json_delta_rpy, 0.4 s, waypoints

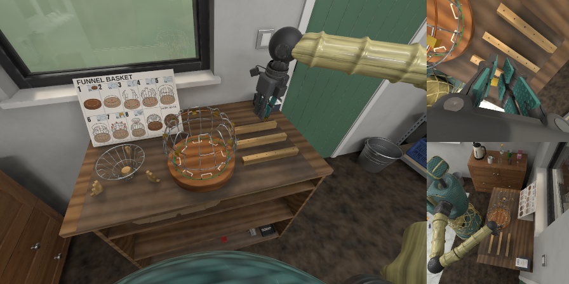R 650 -278 1075, 12 5 -99, 36 -93 0, 14. Base. Head -9 44. Camera 131 -14 1458, 71 -11 -70, -16 -99 0

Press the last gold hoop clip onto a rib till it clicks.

{"arm": {"position": {"x": -61.5, "y": 72.4, "z": 34.8}, "rotation": {"roll": 0.1, "pitch": 0.4, "yaw": 24.4}, "grip": 0.00}, "base": {"forward": -0.1, "left": 0.0, "turn_left": 0.0}}
